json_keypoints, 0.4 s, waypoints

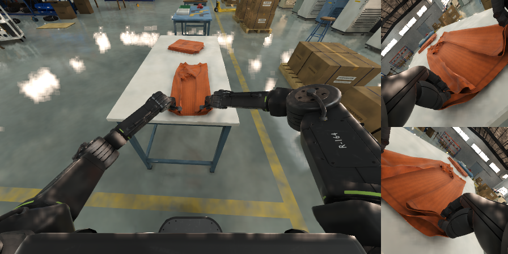R 693 -98 858, 18 2 -98, 97 14 18, 0, tips 15 40 101, 18 52 106, 3 49 106, -10 43 102, -23 44 92. L 684 101 856, 18 -2 -98, -98 11 -18, 0, tips 15 -42 101, 17 -52 106, 4 -47 105, -11 -43 103, -23 -44 92. Base. Head 0 50. Camera 132 0 1359, 64 0 -77, 0 -100 0
{"right": {"points": [672.0, -101.2, 976.0, 683.5, -99.8, 856.1, 703.0, -97.0, 859.7], "thumb": [14.8, 39.7, 101.3], "index": [18.0, 51.7, 106.1], "middle": [2.6, 49.3, 105.8], "ring": [-10.3, 42.9, 101.8], "little": [-23.4, 44.1, 92.0]}, "left": {"points": [663.4, 103.2, 974.1, 674.7, 101.9, 854.2, 694.2, 99.7, 857.7], "thumb": [14.8, -41.8, 101.0], "index": [17.4, -51.8, 106.2], "middle": [3.8, -47.5, 104.8], "ring": [-10.7, -42.7, 102.6], "little": [-23.1, -44.1, 92.0]}, "base": [0.0, 0.0, 0.000], "head": [0.001, 0.872]}

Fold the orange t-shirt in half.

{"right": {"points": [630.3, -100.1, 996.7, 643.5, -98.0, 877.1, 663.5, -95.2, 881.1], "thumb": [17.7, 66.5, 84.0], "index": [16.4, 28.3, 94.9], "middle": [3.8, 37.5, 100.2], "ring": [-10.2, 42.7, 101.7], "little": [-23.3, 45.0, 92.0]}, "left": {"points": [622.0, 104.1, 994.2, 635.6, 102.9, 874.6, 655.1, 100.7, 878.5], "thumb": [17.9, -67.4, 83.8], "index": [16.8, -27.3, 95.0], "middle": [3.9, -37.8, 100.4], "ring": [-10.6, -42.6, 102.5], "little": [-22.9, -44.8, 92.0]}, "base": [0.0, 0.1, 0.000]}
